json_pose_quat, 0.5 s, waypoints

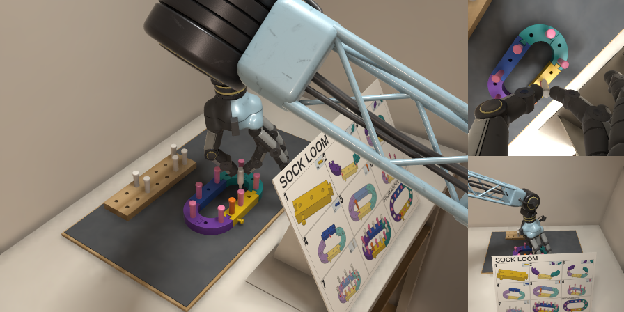R 714 -256 118, -9 -8 -99, -78 -61 12, 9, tips 0 -17 175, 30 94 176, 0 15 177, -30 96 176. Base. Camera 205 522 823, 45 -67 -59, -82 -57 2
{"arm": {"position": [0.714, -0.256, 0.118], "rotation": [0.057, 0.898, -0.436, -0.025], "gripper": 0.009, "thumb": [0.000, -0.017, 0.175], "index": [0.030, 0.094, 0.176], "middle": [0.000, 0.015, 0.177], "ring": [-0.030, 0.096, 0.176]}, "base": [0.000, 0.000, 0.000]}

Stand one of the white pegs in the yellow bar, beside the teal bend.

{"arm": {"position": [0.697, -0.271, 0.098], "rotation": [0.060, 0.895, -0.442, -0.028], "gripper": 0.000, "thumb": [0.000, -0.007, 0.171], "middle": [0.000, 0.001, 0.171]}}
